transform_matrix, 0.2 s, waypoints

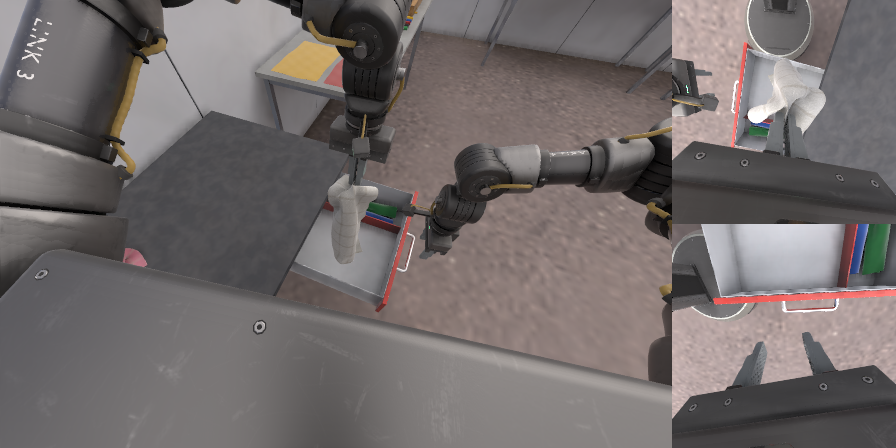R 427 -178 913, 0 0 -100, 100 0 0, 51. L 447 40 1123, -14 2 -99, 16 99 -1, 4. Base. Head 12 60. Camera 116 14 1499, 49 10 -87, 21 -98 0
right matrix: -0.004 1.000 -0.002 0.427 1.000 0.004 0.003 -0.178 0.003 -0.002 -1.000 0.913; gripper: 0.051
left matrix: -0.977 0.163 -0.138 0.447 0.163 0.987 0.016 0.040 0.138 -0.007 -0.990 1.123; gripper: 0.004
base: 0.000 0.000 0.000
head: 0.210 1.048

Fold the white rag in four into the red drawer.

right matrix: -0.003 1.000 -0.002 0.427 1.000 0.003 0.004 -0.178 0.004 -0.002 -1.000 0.930
left matrix: -0.977 0.163 -0.138 0.448 0.163 0.987 0.016 0.040 0.139 -0.007 -0.990 1.140; gripper: 0.000
